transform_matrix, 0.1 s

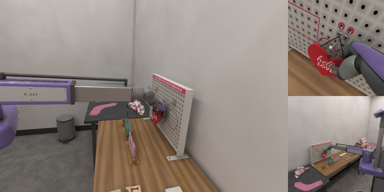R 885 -146 172, 11 31 -94, 97 -23 3, 5, tips 16 46 119, 23 67 123, 4 65 126, -13 68 119, -27 70 108. Base. Camera 276 -807 567, 57 77 -29, 81 -58 6
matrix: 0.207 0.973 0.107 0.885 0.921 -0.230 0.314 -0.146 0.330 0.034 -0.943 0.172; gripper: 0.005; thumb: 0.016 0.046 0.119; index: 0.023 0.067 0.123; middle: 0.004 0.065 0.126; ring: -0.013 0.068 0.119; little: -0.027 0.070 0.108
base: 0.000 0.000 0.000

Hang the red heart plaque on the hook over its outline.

matrix: 0.207 0.972 0.109 0.885 0.921 -0.231 0.313 -0.146 0.330 0.035 -0.943 0.170; gripper: 0.000; thumb: 0.017 0.056 0.115; index: 0.022 0.062 0.123; middle: 0.004 0.061 0.124; little: -0.027 0.069 0.108
